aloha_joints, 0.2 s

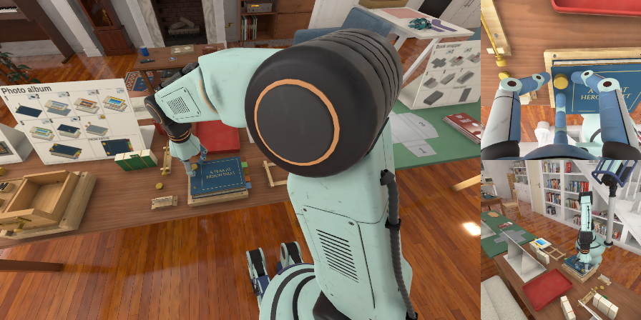R joints -37 22 92 -8 58 163, 399 308 926, -1 0 -100, -52 -85 1, 40, tips 0 -28 146, 24 14 146, -25 14 147. Torso joints 183. Base. Head -10 55. Camera 49 197 1421, 57 -10 -82, -17 -98 0
[-0.654, 0.385, 1.598, -0.132, 1.020, 2.838, 0.28, 0.000, -0.028, 0.146, 0.024, 0.014, 0.146, -0.025, 0.014, 0.147, 0.183, 0.000, 0.000, 0.000, -0.175, 0.959]

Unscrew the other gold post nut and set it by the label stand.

[-0.652, 0.391, 1.606, -0.133, 1.004, 2.839, 0.28, 0.000, -0.028, 0.146, 0.024, 0.014, 0.146, -0.025, 0.014, 0.147, 0.183, 0.000, 0.000, 0.000, -0.174, 0.959]
